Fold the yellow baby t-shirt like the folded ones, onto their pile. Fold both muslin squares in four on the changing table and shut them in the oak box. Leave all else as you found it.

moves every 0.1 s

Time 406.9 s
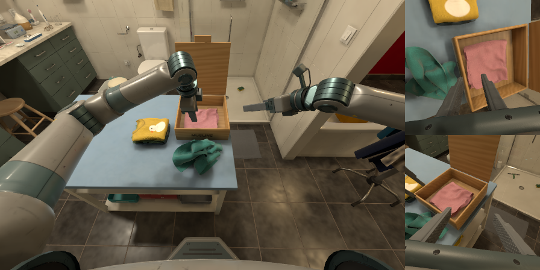C550 R549604375456565562587515546096e650559288 L487618375509594534504466594040e405583332 E500550

R494519482488504517496 L482490481510498489500e453499483
R495520483488504517500 L483489481510499488500e458505480
R495520484488504517496 L484490481509499488500
R494520483489503517500 L483489482510498488500
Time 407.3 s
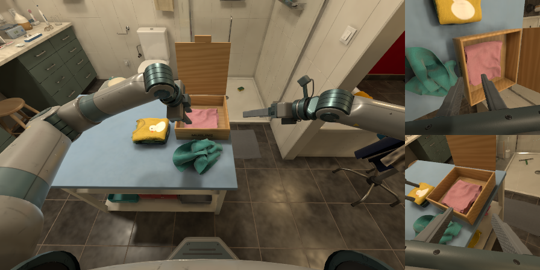C550 R547611370446563556584539538088e652563283 L482614369521587545496455589040e390583326 E500550

R492519484489503517496 L483490482510498489500
R490519485488503517500 L483492481509498488500
R487521487486503515496 L485494481505499485500
R483523489484503514500 L485497480501500481500
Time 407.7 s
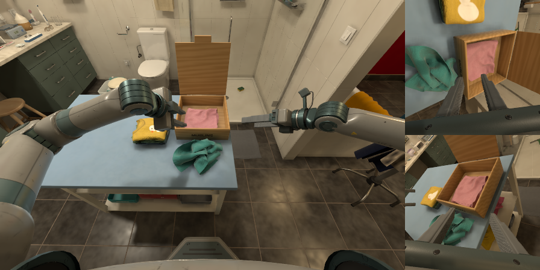C550 R544619365436559548576559528080e653566279 L476612363533578553487448584040e378588317 E500550

R478524491483502512496 L486499480499501479500
R476525492482502512500 L487501479498502478500
R474525492482502512496e488511520 L488501478497502478500
R475525492482502512500e487512520 L488501478497502477500
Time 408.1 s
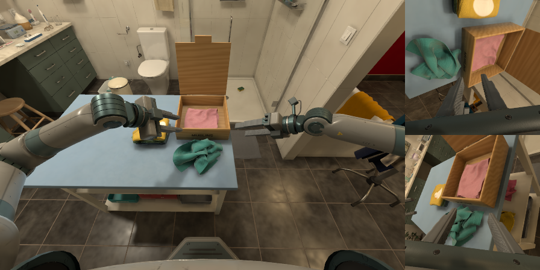C550 R537627362428559538566574512072e651570284 L472612356552569550476455586040e363594300 E500550

R475523493482502512496e486515519 L487500478497502477500
R475523493482501512500 L487500478498502477500
R475524493481501512496 L487499478498502477500
R476523493483501511500 L488499480498502479500
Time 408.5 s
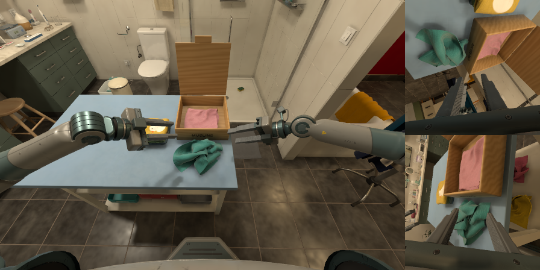C550 R528636360421555526555583493064e646577290 L468613349570554547467465588040e350595280 E500550

R483515495488501508496 L491499486498501485500
R492507497494501504500 L495499493499501492500
R498501499498501501496
hold
